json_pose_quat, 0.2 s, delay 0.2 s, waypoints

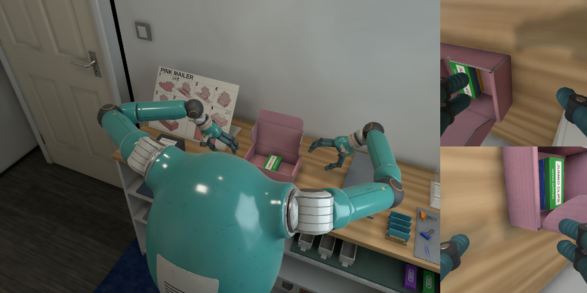R 538 -185 917, -9 68 -73, 4 74 68, 87, tips 0 -53 145, 12 52 147, -12 51 147. L 392 173 948, 24 -41 -88, 7 91 -41, 85, tips 0 51 146, 12 -51 146, -12 -51 147. Base. Camera -584 -287 1890, 68 33 -65, 43 -90 -1
{"right": {"position": [0.538, -0.185, 0.917], "rotation": [0.049, 0.000, -0.930, -0.363], "gripper": 0.087, "thumb": [0.000, -0.053, 0.145], "index": [0.012, 0.052, 0.147], "middle": [-0.012, 0.051, 0.147]}, "left": {"position": [0.392, 0.173, 0.948], "rotation": [0.127, 0.008, 0.969, -0.211], "gripper": 0.085, "thumb": [0.000, 0.051, 0.146], "index": [0.012, -0.051, 0.146], "middle": [-0.012, -0.051, 0.147]}, "base": [0.000, 0.000, 0.000]}

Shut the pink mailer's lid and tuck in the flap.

{"right": {"position": [0.583, -0.164, 0.917], "rotation": [0.048, -0.002, -0.931, -0.361], "gripper": 0.089, "index": [0.012, 0.053, 0.147], "middle": [-0.012, 0.053, 0.147]}, "left": {"position": [0.392, 0.172, 0.947], "rotation": [0.125, 0.008, 0.969, -0.212], "gripper": 0.086, "thumb": [0.000, 0.052, 0.146], "index": [0.012, -0.051, 0.147]}}
